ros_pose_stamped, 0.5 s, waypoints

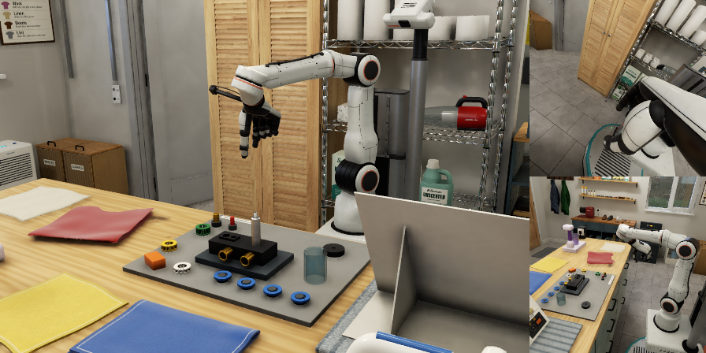R 271 -287 174, -9 -21 -97, -98 -13 12, 44, tips 22 20 177, 21 109 178, 9 62 105, -14 57 94, -30 55 85. Base. Camera 1719 571 578, -84 -47 -29, -48 88 -2
pose: {position: {x: 0.2712, y: -0.2871, z: 0.1743}, orientation: {x: 0.751, y: -0.650, z: 0.032, w: 0.110}}
gripper: {position: 0.0444}
thumb: {thumb_x: 0.0216, thumb_y: 0.0197, thumb_z: 0.1766}
index: {index_x: 0.0215, index_y: 0.1091, index_z: 0.1781}
middle: {middle_x: 0.0087, middle_y: 0.0617, middle_z: 0.1052}
ring: {ring_x: -0.0143, ring_y: 0.0568, ring_z: 0.0938}
little: {little_x: -0.0300, little_y: 0.0554, little_z: 0.0852}
base: {forward: 0.0000, left: 0.0000, turn_left: 0.000}

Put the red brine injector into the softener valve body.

pose: {position: {x: 0.3317, y: -0.2745, z: 0.1851}, orientation: {x: 0.870, y: -0.467, z: -0.020, w: -0.159}}
gripper: {position: 0.0206}
thumb: {thumb_x: 0.0225, thumb_y: 0.0372, thumb_z: 0.1756}
index: {index_x: 0.0227, index_y: 0.0886, index_z: 0.1762}
middle: {middle_x: 0.0088, middle_y: 0.0615, middle_z: 0.1040}
ring: {ring_x: -0.0143, ring_y: 0.0568, ring_z: 0.0918}
little: {little_x: -0.0300, little_y: 0.0554, little_z: 0.0832}
